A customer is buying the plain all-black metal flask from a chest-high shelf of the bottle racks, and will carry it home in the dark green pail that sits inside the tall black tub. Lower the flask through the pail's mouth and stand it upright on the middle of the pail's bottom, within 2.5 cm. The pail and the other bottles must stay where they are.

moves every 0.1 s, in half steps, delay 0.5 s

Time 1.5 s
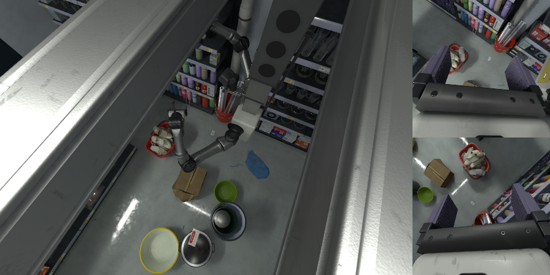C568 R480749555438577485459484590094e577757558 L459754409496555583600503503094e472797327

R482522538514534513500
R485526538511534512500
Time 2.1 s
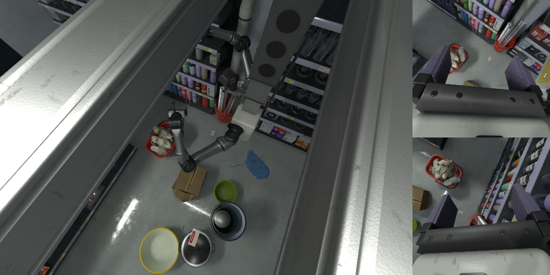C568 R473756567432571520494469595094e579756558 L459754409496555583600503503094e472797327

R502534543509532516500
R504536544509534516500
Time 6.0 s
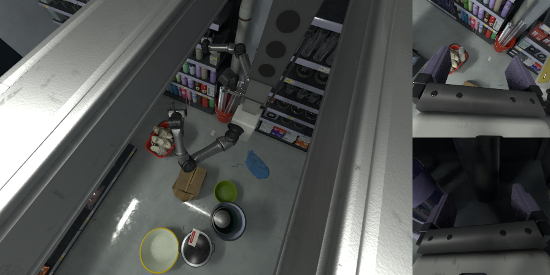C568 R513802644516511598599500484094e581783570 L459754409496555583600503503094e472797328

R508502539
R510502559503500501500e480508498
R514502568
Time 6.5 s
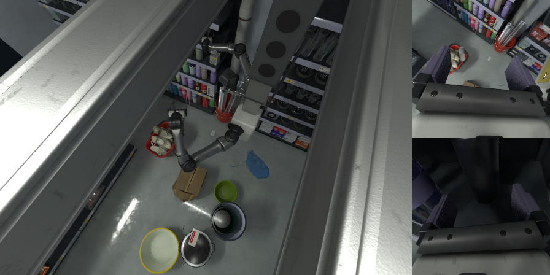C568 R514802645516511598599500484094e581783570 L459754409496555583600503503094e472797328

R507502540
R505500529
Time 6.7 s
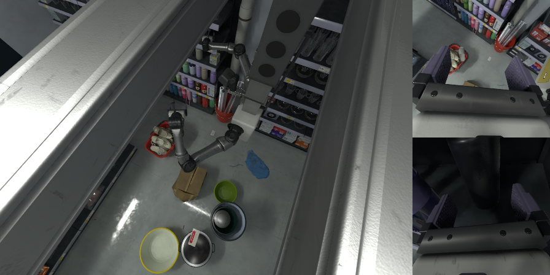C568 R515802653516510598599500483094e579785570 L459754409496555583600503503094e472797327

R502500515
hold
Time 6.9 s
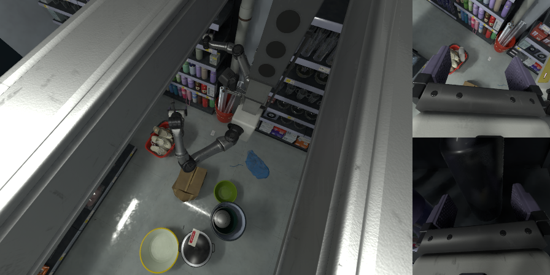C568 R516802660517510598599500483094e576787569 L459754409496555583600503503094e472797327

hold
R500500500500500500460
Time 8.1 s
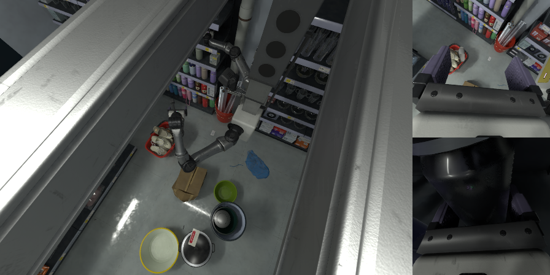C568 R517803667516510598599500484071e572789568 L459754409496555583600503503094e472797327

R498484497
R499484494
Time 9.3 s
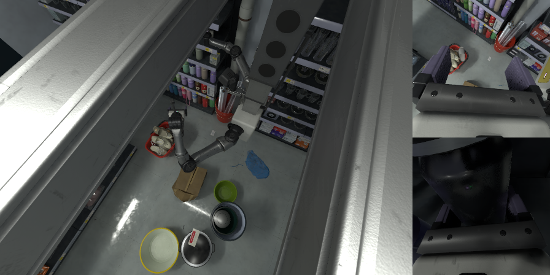C568 R517800666516510598599500484071e573788568 L459754408496555583600503503094e472797327

B500558500
B500554500
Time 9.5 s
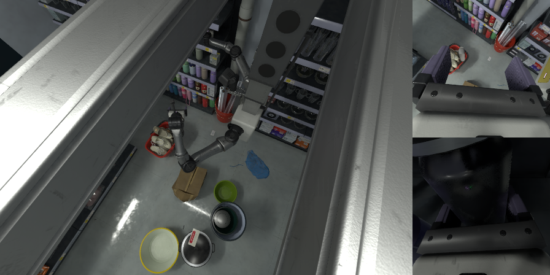C568 R517799664516510598599500484071e571788565 L458754407496555584600503503094e470797324

B500547500
B500535499
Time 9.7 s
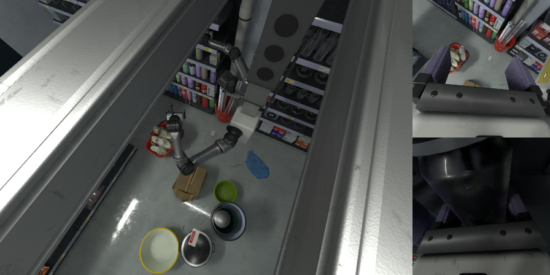C568 R512799656516510598599500484071e566788556 L454754399496555583600503503094e466797315

B500519499
B500506501
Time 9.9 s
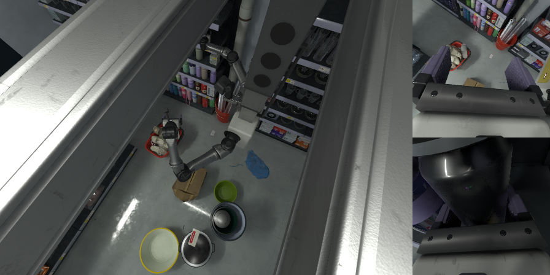C568 R508799647516510598599500484071e563788550 L450754390496555583600503503094e463797309

B500500507
B500501514
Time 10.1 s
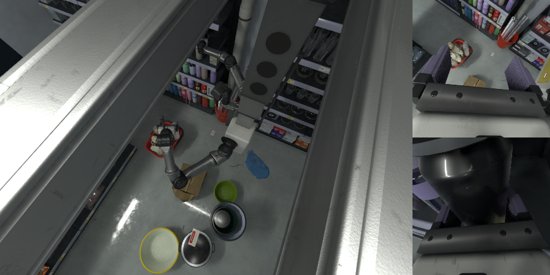C568 R501800634516510598599500484071e556788535 L443754377496555583600503503094e455797294

B500504522
B500507529
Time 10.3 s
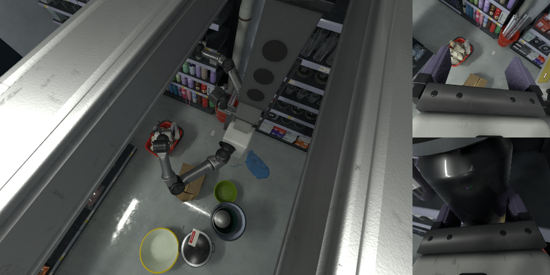C568 R498800627516510598599500483071e554788530 L440753370496555583600503503094e453797289

B501509536
B501511543
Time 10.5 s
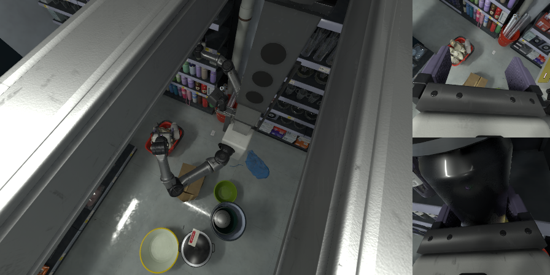C568 R498800627516510598599500484071e553788530 L440754370496555584600503503094e454797288

B501513550
B502515556
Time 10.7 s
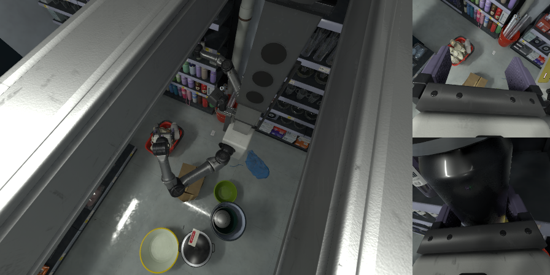C568 R492799625514510599599500486071e548788529 L440754367494555583600503505094e457797284

R499500498 B502516562
B503517567
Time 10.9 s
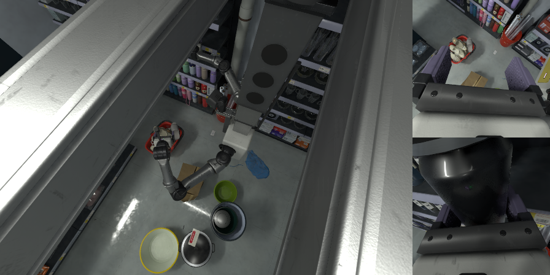C568 R483800621510510599599500490071e544788528 L440754361491555583600503509094e459797281

B505518571
B507519574
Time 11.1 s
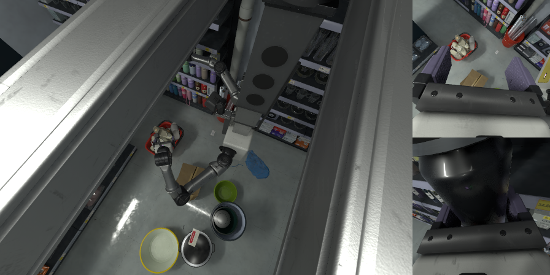C568 R467799614504510599600500496071e534788524 L441754352486555582599503515094e464797272

B508520578
B509521581
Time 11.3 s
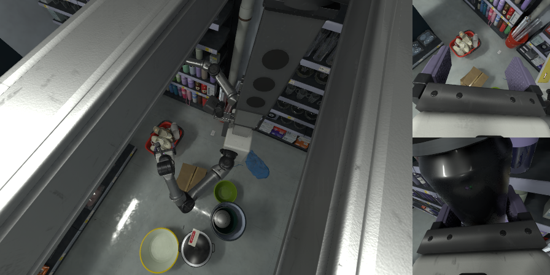C568 R442800598494510599600500506071e514788514 L443754335477555580597503526094e478797255

B510521583
B512520583
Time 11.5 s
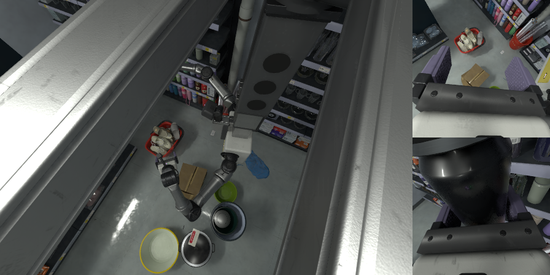C568 R418800581483510598599500517071e498788504 L447754319469555578593503536094e489797243

B514519584
B515519584
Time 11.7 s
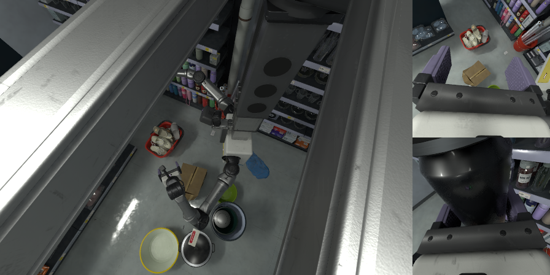C568 R393799559472510596596500528071e481788492 L452754302460555573589503546094e503797232

B516518583
B516516581
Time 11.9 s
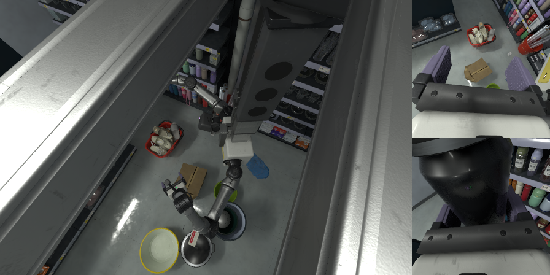C568 R369800532461510591592500540071e464788476 L460754284451555568582503557094e519797221

B516514578
B516512576
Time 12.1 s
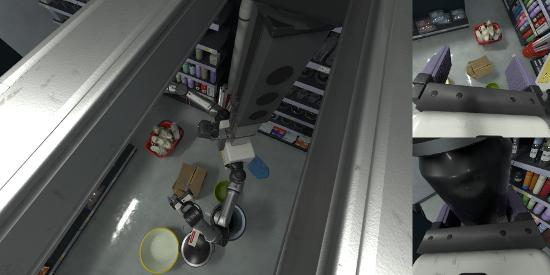C568 R353800510452510587588500548071e456788468 L466754272445555563577503564094e527797217

B516511572
B515509566
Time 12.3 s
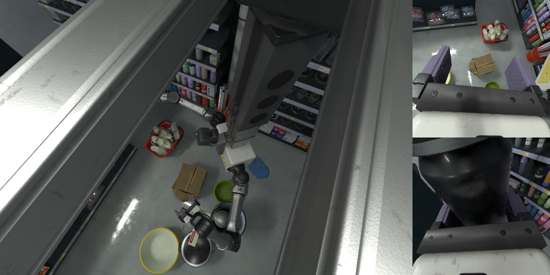C568 R333799478441510580581500559071e441788450 L476754257437555556568503573094e544797209

B514507562
B513506556
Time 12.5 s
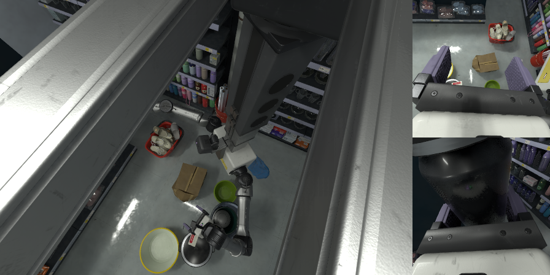C568 R318800445432510573573500568071e429788430 L487754243431555547558503581094e560797205

B511505550
B510503544
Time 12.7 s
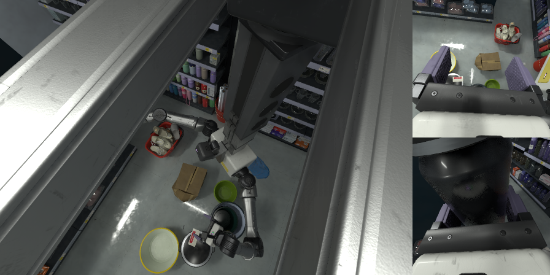C568 R305800406422510562562500578071e415788403 L502754230425555537546503589094e583797202

B508502537
B507502530
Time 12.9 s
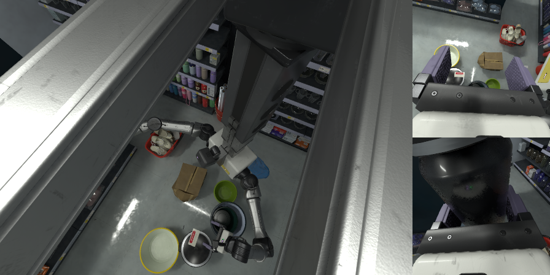C568 R299800378417510554554500584071e409788387 L512754223422555529537503593094e595797203

B505502523
B503501515
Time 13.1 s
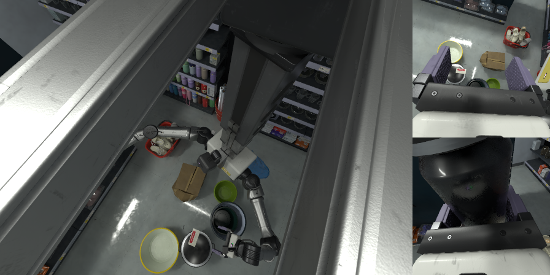C568 R296800355412510547547500588071e405788373 L521754217420555523529503596094e604797204

B502500507
hold
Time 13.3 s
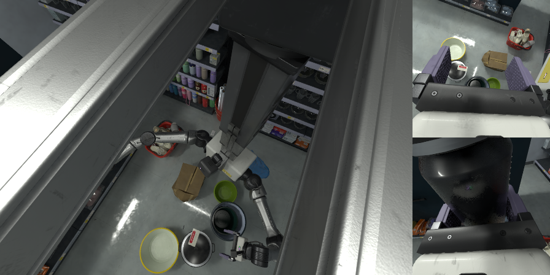C568 R295800337409510541542500591071e403788363 L528754214418555518523503597094e611797207

hold
hold
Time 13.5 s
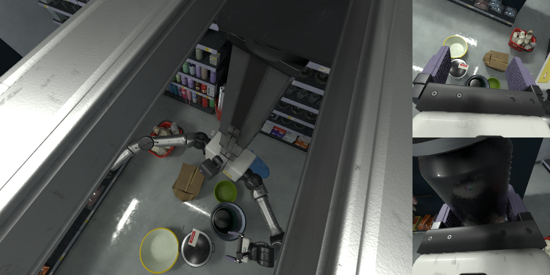C568 R295800328408510538539500592071e402788360 L532754213418555515520503598094e614797207

hold
hold
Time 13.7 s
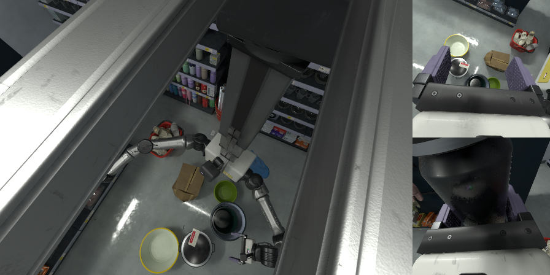C568 R295800320407510536536500593071e401788355 L535754211417555513517503598094e617797208

hold
R500504500 L500504500
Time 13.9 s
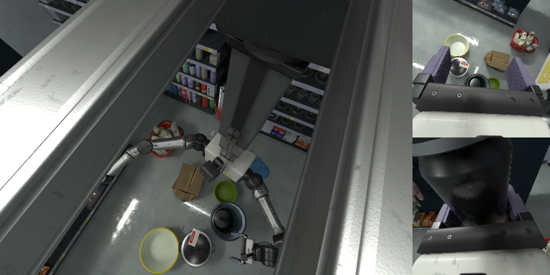C568 R295800320407510536536500593071e401788355 L535754211417555513517503598094e617797208

R500510500e500510500 L500512500e500512500
R500516500e500520500 L500518500e497520499
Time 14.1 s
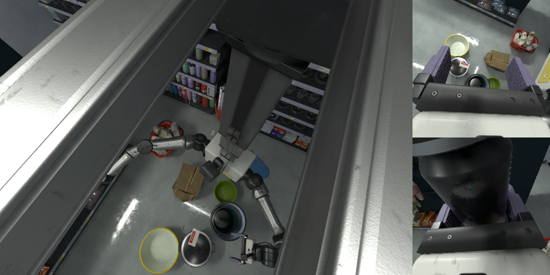C568 R295800320407510536536500593071e401788355 L535754211417555513517503598094e617797208

R500522500e500526500 L500524500e497524499
R498528501e500530500 L500528500e500528500
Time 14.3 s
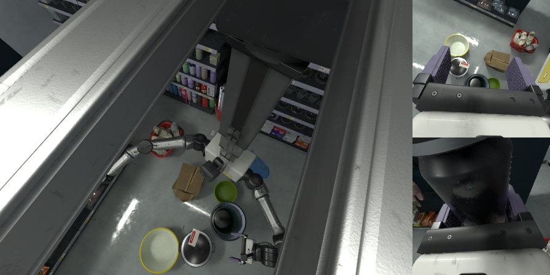C568 R295800320407510536536500593071e401788355 L535754211417555513517503598094e617797208

R500534500e500536500 L500536500e500536500
R500542500e500542500 L500542500e500542500
